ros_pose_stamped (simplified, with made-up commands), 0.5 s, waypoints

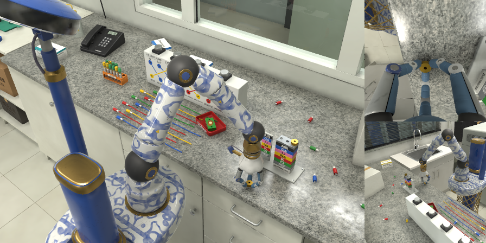R 357 -240 914, 1 -1 -100, 82 -57 1, 19, tips 0 -18 146, 16 9 146, -15 9 146. Base. Camera -529 -692 2036, 58 50 -64, 62 -78 -5
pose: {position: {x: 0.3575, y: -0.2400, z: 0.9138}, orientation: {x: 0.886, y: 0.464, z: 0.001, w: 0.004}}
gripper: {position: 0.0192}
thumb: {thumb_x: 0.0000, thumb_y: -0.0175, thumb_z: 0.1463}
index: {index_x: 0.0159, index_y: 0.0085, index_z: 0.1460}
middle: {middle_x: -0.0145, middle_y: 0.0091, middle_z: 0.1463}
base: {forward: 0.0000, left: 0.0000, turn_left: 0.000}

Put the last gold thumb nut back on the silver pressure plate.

pose: {position: {x: 0.3775, y: -0.2441, z: 0.9809}, orientation: {x: 0.631, y: 0.776, z: -0.001, w: 0.003}}
gripper: {position: 0.0047}
thumb: {thumb_x: 0.0000, thumb_y: -0.0060, thumb_z: 0.1408}
index: {index_x: 0.0014, index_y: 0.0010, index_z: 0.1385}
middle: {middle_x: -0.0005, middle_y: -0.0004, middle_z: 0.1383}
base: {forward: 0.0002, left: 0.0000, turn_left: 0.000}
